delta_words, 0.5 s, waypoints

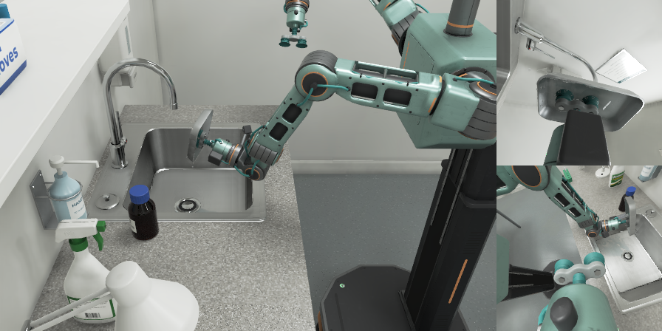R 131 482 1279, -10 71 -70, -99 -2 12, 40. L -143 692 1119, -91 -30 29, 17 -91 -38, 0. Camera 861, 0 58 82, 100 -1 0

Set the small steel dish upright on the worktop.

R right 1 L right 32 down 34 near 60 tipnear 10 ccw 1 tipright 32
